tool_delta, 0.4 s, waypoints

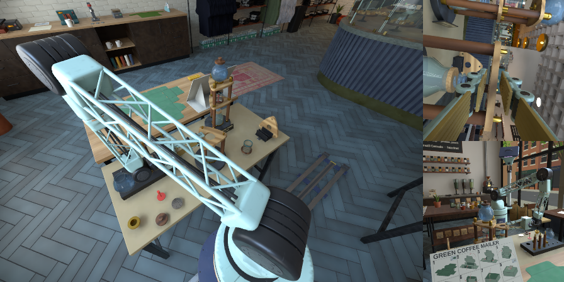R -65 640 588, 80 -1 60, 0 -100 0, 27. Base. Camera 1581, 0 75 66, 100 0 0

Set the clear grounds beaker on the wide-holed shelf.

R500508446502500500500 B500500500
